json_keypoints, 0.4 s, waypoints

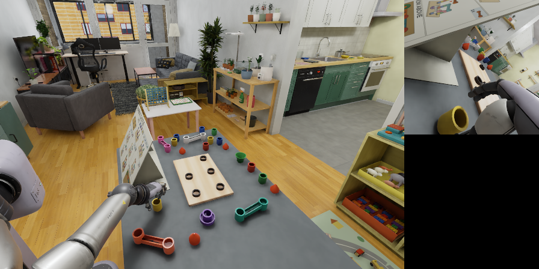R 468 -91 57, 17 12 -98, 79 58 21, 69, tips 13 -2 104, 20 78 105, 5 82 105, -9 33 56. Base. Camera 396 -637 636, 39 78 -49, 90 -44 0
{"arm": {"points": [448.3, -106.1, 174.2, 432.9, -116.7, 47.6, 503.2, -65.5, 66.0], "thumb": [12.8, -1.8, 104.4], "index": [19.7, 77.9, 105.4], "middle": [5.2, 81.6, 105.2], "ring": [-8.5, 33.4, 55.6]}, "base": [0.0, 0.0, 0.000]}

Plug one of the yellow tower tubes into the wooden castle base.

{"arm": {"points": [447.4, -106.1, 145.5, 438.6, -112.4, 20.5, 496.3, -70.3, 35.7], "thumb": [12.8, 7.3, 104.3], "index": [19.7, 70.1, 105.4], "middle": [5.1, 73.7, 105.2], "ring": [-8.5, 33.4, 55.5]}}
